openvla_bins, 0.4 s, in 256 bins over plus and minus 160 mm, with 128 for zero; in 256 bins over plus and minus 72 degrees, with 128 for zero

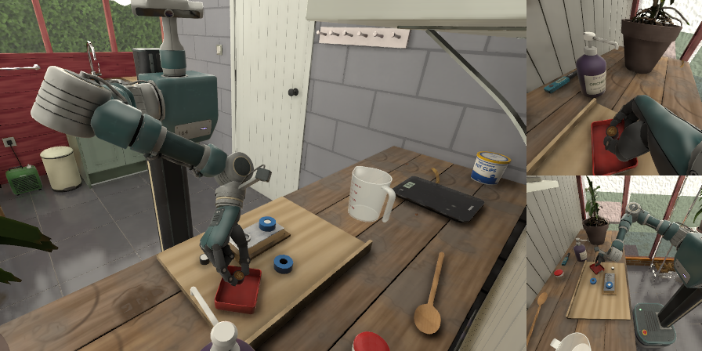R -50 199 572, 36 93 10, -61 32 -72, 9, tips 16 31 124, 16 65 125, 6 45 63, -10 43 56, -22 42 51. Base. Camera 507, 3 -89 -45

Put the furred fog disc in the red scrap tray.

127 148 139 128 128 128 0 128 127 129 128 130 129 128 128 128 128 128 128 128 128 128 128 128 128
